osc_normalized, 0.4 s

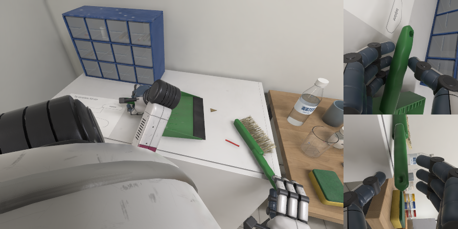R 538 97 797, 73 68 -4, 7 -2 100, 46, tips 0 -32 145, 23 31 147, 0 31 147, -23 31 147. L 321 605 839, -17 79 -58, 30 61 73, 21, tips 0 20 144, 23 -18 146, 0 -19 146, -23 -12 146. Camera 182 71 1273, 36 63 -69, 86 -50 0

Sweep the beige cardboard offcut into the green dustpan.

[0.001, 0.004, -0.002, 0.000, 0.000, 0.000, 0.43, 0.000, 0.034, 0.000, 0.000, -0.029, 0.000, 0.000, -0.042, 0.001, 0.000, -0.029, 0.000, 0.000, 0.000, 0.000, 0.000, 0.000, 0.000, 0.90, 0.000, 0.000, 0.000, 0.000, 0.000, 0.000, 0.000, 0.000, 0.000, 0.000, 0.000, 0.000]
